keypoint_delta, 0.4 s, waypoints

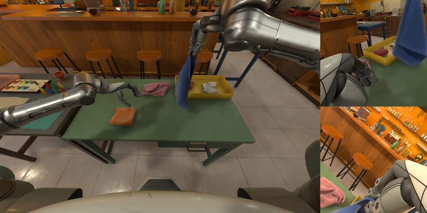R 145 199 476, -4 97 23, -23 -24 94, 0, tips 17 40 135, 25 56 136, 7 56 136, -11 51 132. L -152 438 415, 48 86 -15, -50 13 -85, 59, tips 13 -14 134, 25 -89 135, 7 -90 135, -11 -91 131. Base. Head 0 50. Camera 1414, 0 77 64, 100 0 0

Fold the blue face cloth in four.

R508499505494501495488502493t503522492i497486495m499493496r500501500 L505503508524487496512490493t500500500i500502500m500502500r500503500 B500500500
